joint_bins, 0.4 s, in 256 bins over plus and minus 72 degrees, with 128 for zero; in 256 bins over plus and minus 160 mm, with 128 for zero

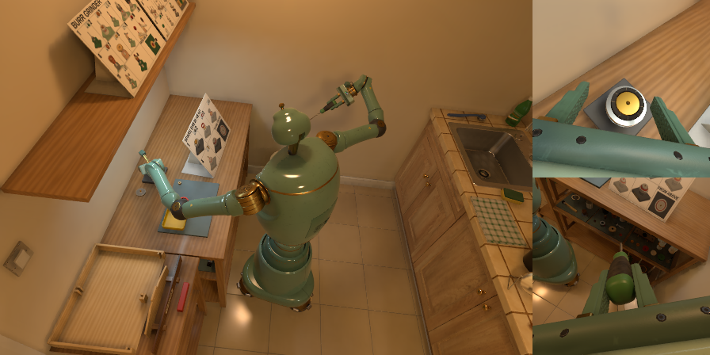R joints 104 114 -78 84 -86 125 -149, 282 -568 1108, 39 67 -63, 91 -21 35, 29. L joints 65 41 -52 63 -133 46 -9, 739 352 891, 76 -16 -63, -21 -98 0, 85. Torso joints 287. Camera -435 762 2195, 41 -49 -77, -70 -71 7

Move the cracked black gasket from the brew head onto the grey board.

128 128 128 128 128 128 128 0 129 124 128 125 128 127 127 196 128
